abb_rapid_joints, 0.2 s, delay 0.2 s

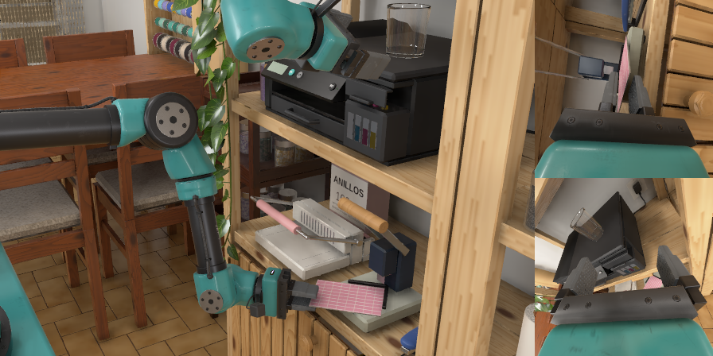R joints -15 13 116 34 -28 159, 637 -220 603, 97 7 -25, -5 -90 -44, 94. L joints -3 89 92 -41 -76 75, 703 -44 39, 69 -72 -1, -1 1 -100, 20. Camera 37 -908 763, 50 78 -38, 84 -54 0
T_ROB_R: MoveAbsJ [-14.7,13.0,115.8,34.3,-27.8,159.2], vmax, fine, tool0;
T_ROB_R: g_MoveTo 94.0;
T_ROB_L: MoveAbsJ [-3.2,89.1,91.7,-41.0,-75.8,75.3], vmax, fine, tool0;
T_ROB_L: g_MoveTo 20.0;

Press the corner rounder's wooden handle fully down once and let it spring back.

T_ROB_L: MoveAbsJ [-3.4,85.8,98.9,-37.1,-79.2,72.3], vmax, fine, tool0;
T_ROB_L: g_MoveTo 40.0;
